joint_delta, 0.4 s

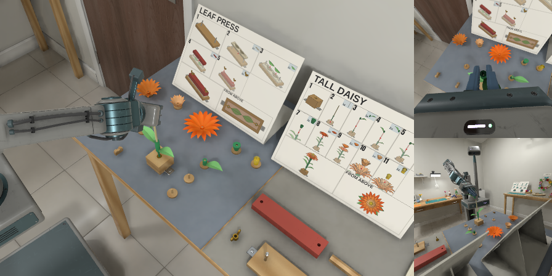R joints 100 39 78 116 11 32 103, 514 -185 1064, 61 42 -67, 58 -82 1, 12. Torso joints 509. Camera 174 -798 1793, 41 47 -78, 76 -65 0

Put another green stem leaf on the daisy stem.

R461519469494486492488495
